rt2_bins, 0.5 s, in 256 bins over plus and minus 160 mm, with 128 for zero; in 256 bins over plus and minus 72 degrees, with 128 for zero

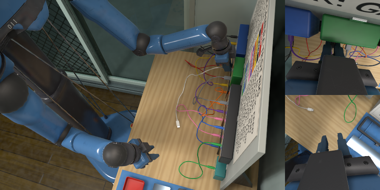R 427 -184 244, 34 34 -88, 72 -70 0, 28. L 649 259 246, 32 0 -95, 0 -100 0, 12. Base. Camera 599 -381 1156, -27 41 -87, 95 28 -16

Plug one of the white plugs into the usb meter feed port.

0 128 128 128 128 128 128 180 129 128 128 128 128 128 180 128 128 128
